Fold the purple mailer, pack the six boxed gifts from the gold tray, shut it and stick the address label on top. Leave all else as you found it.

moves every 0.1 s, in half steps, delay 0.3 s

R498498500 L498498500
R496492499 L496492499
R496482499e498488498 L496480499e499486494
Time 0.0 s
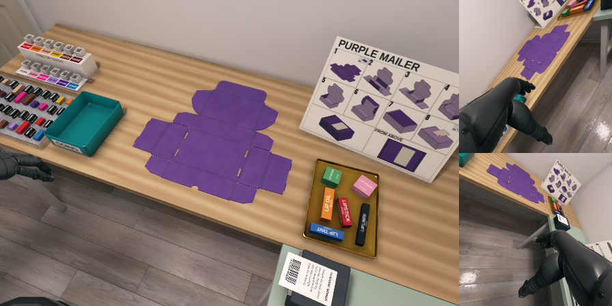C556 R426640227500600500571500570096t515488623i521606624m504606625r487607622l472604602e412631142 L393642316500600500429500430096t515512623i521394624m504394625r487393622l472396602e323632344

R496466499502500498500e495470495 L496466499502500498500e496474489
R496454499e492454491 L496454499e495466485
R494448499e492444491 L496448499e498466482
R496448501e492442491 L496450499e498466482
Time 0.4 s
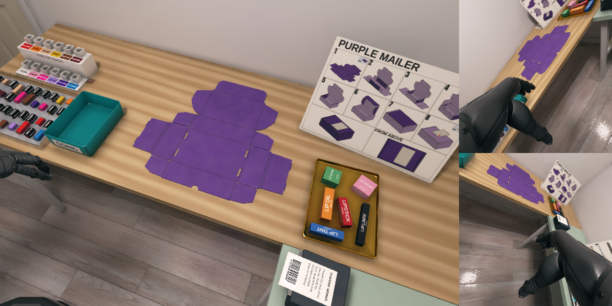C556 R426637227500600500571500570096t515488623i521606624m504606625r487607622l472604602e412629142 L393639316500600500429500430096t515512623i521394624m504394625r487393622l472396602e323631343

R498456500e490446492 L498458500e497468484
R498460500e490450492 L498460500e497468484
R498458500e490448492 L498458500e495466485
R498456500e490444492 L496458501e495464485
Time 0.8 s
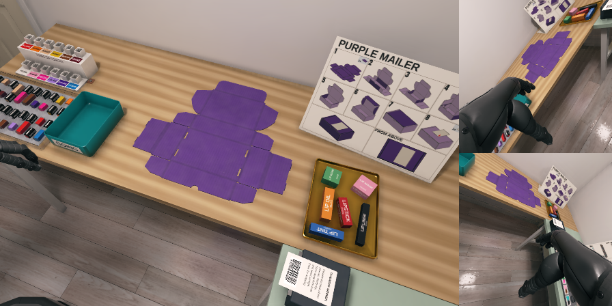C556 R425627227501600501571499570096t515488623i521606624m504606625r487607622l472604602e411617140 L392628316501600501429501430096t515512623i521394624m504394625r487393622l472396602e322624340

R496458501e490444492 L496460501e495464487
R498456502e490440492 L498456500e497464486
R498456502e490442492 L498458502e499464486
R498456502e490442492 L498458502e499464486
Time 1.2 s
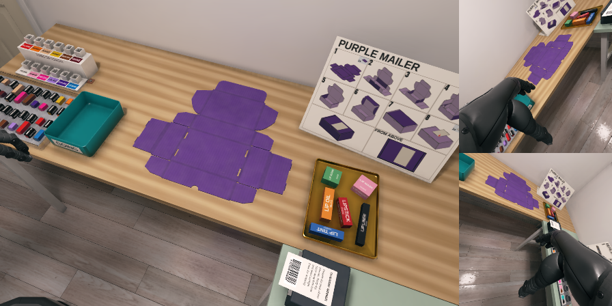C556 R426618227500600500571499570096t515488623i521606624m504606625r487607622l472604602e408605138 L392620316500600501429501430096t515512623i521394624m504394625r487393622l472396602e321616337

R498458502e491440494 L498458500e499466486
R498454502500500500500e490436492 L498456500e501466485
R498458500e491442494 L498460502498500500500e503470485
R498466500e493452495 L498468502e501476485
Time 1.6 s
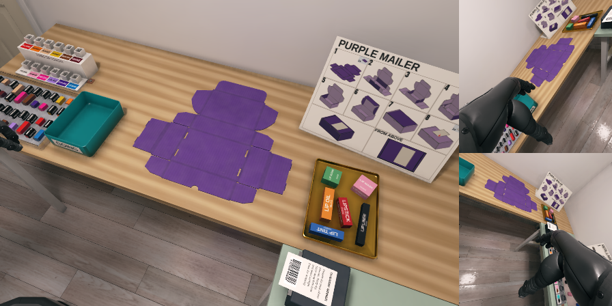C556 R426609227500600501571499570096t515488623i521606624m504606625r487607622l472604602e406591136 L393611316500600501429501430096t515512623i521394624m504394625r487393622l472396602e320609334

R498478502500500500500e497466496 L498480502e500482490
hold
hold
L498498500
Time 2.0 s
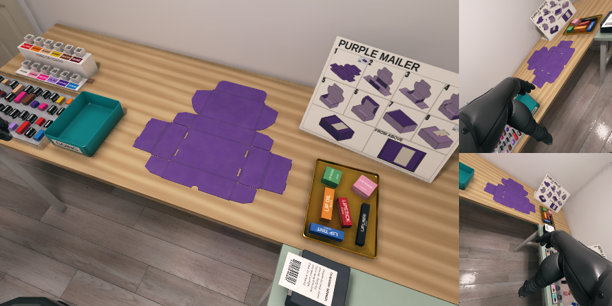C556 R426601227500600500571500570096t515488623i521606624m504606625r487607622l472604602e404578135 L393603316500600500429500430096t515512623i521394624m504394625r487393622l472396602e320602331

hold
hold
hold
B503496502
B507490506
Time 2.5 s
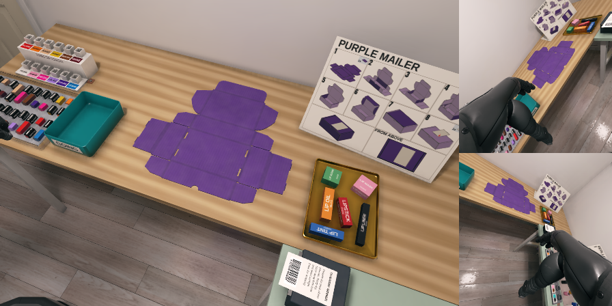C556 R426601227500600500571500570096t515488623i521606624m504606625r487607622l472604602e404576134 L393603316500600500429500430096t515512623i521394624m504394625r487393622l472396602e320602331

B513483511
L506500501500500502500 B518477515
B523471518
B527465522
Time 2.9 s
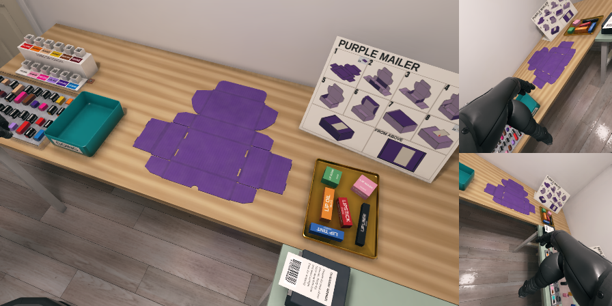C556 R428601228500600500570500571096t515488623i521606624m504606625r487607622l472604602e407576135 L394603316501600500429500429096t515512623i521394624m504394625r487393622l472396602e321601331

L502500502 B531460525
B534456528
B537453530
B540449532
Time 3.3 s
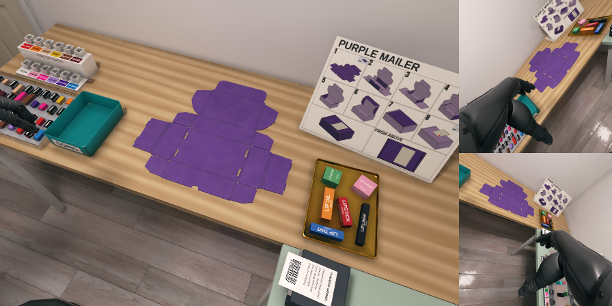C556 R445601233500600500566500575096t515488623i521606624m504606625r487607622l472604602e427576139 L406603320500600500434500425096t515512623i521394624m504394625r487393622l472396602e331601329

R501498504 B542447533
B543445535
B545444536
B544445535
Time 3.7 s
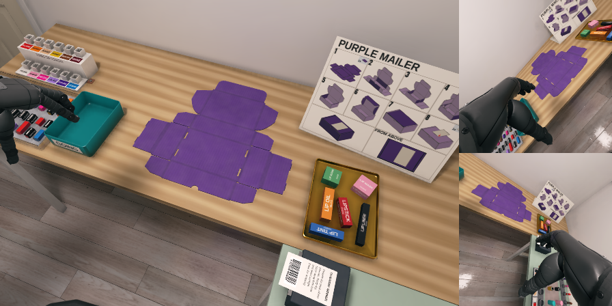C556 R471601243500600500559500581096t515488623i521606624m504606625r487607622l472604602e460576147 L424603325500600500441500419096t515512623i521394624m504394625r487393622l472396602e348601329

B543446535
B542447534
B541449532
B538453530
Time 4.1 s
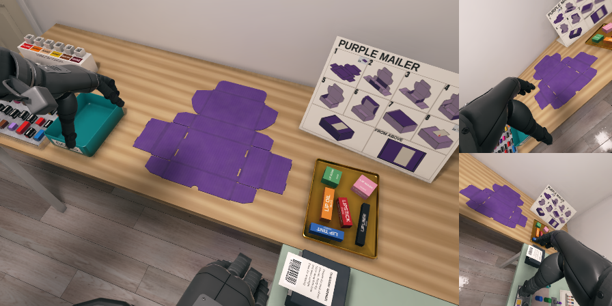C556 R500601258500600500550500587096t515488623i521606624m504606625r487607622l472604602e498575161 L444603335500600500450500413096t515512623i521394624m504394625r487393622l472396602e367601330

B534456528
B531459526
B527465522
B523471518
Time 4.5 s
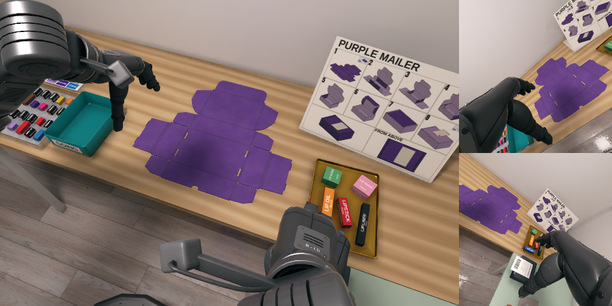C556 R523601274500600500541500591096t515488623i521606624m504606625r487607622l472604602e532575177 L460603345500600500458500409096t515512623i521394624m504394625r487393622l472396602e385601333

B518477514
B513482511
B508489507
hold
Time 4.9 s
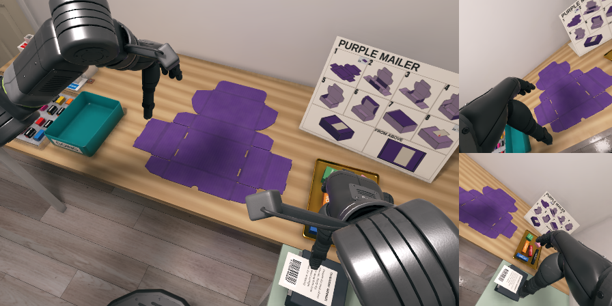C556 R538601285500600500536500593096t515488623i521606624m504606625r487607622l472604602e554575191 L471603353500600500464500407096t515512623i521394624m504394625r487393622l472396602e397601336

hold
hold
hold
hold
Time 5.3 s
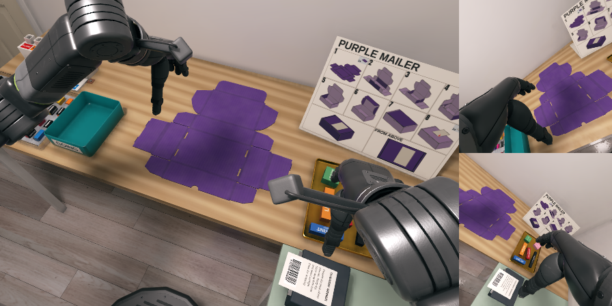C556 R542601289500600500534500594096t515488623i521606624m504606625r487607622l472604602e562575196 L474603355500600500466500406096t515512623i521394624m504394625r487393622l472396602e401601337

hold
hold
hold
hold
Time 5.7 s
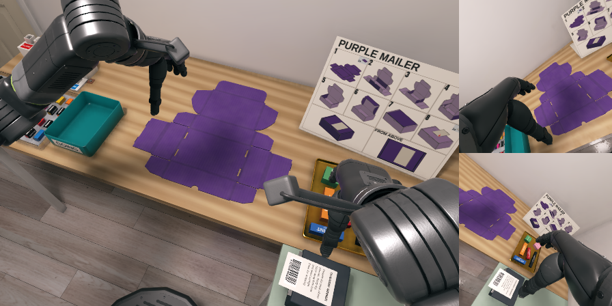C556 R541601288500600500534500594096t515488623i521606624m504606625r487607622l472604602e561576195 L473603354500600500466500406096t515512623i521394624m504394625r487393622l472396602e401601337

hold
hold
L499506506
L499524525498502500500e486506503
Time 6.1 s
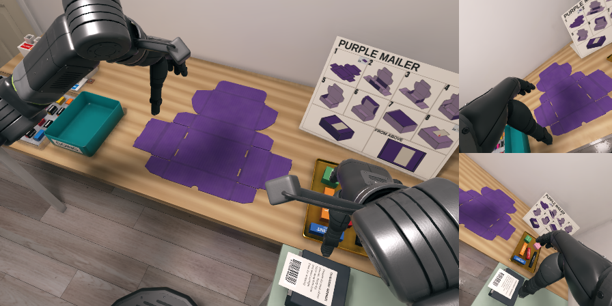C556 R541601289500600500534500594096t515488623i521606624m504606625r487607622l472604602e561575195 L473603355500600500466500406096t515512623i521394624m504394625r487393622l472396602e401601337

L494552548496502503500e469510507
L487580572496504503500e455516508
L474604591494504501500e442524506
L459620605494502499500e433526504
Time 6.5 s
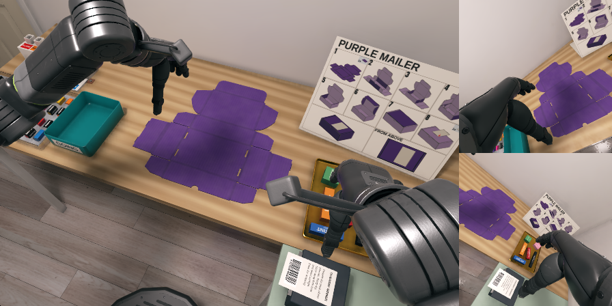C556 R542601288500600500534500594096t515488623i521606624m504606625r487607622l472604602e561576195 L473607358499600499465499406096t515512623i521394624m504394625r487393622l472396602e400602337

L441630606496500499500e427528501
L425630602498498498500e426524499
L417620589e434520498
L419598572502496500500e444514495
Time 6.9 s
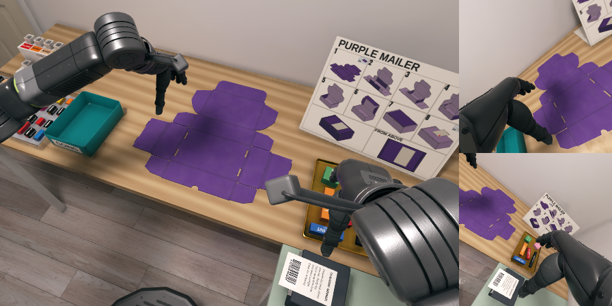C556 R541601289500600500534500594096t515488623i521606624m504606625r487607622l472604602e561575195 L467630378497600495463494407096t515512623i521394624m504394625r487393622l472396602e388606338

L433570551e458510495
L459540527e472506496
L482514510
hold
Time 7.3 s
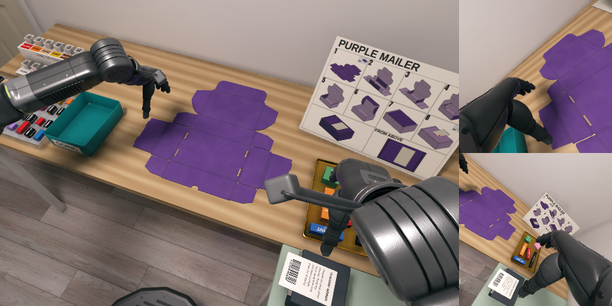C556 R541601289500600500534500594096t515488623i521606624m504606625r487607622l472604602e561576195 L450654395497600494465493407096t515512623i521394624m504394625r487393622l472396602e374610337

L498496500
hold
hold
R500498502
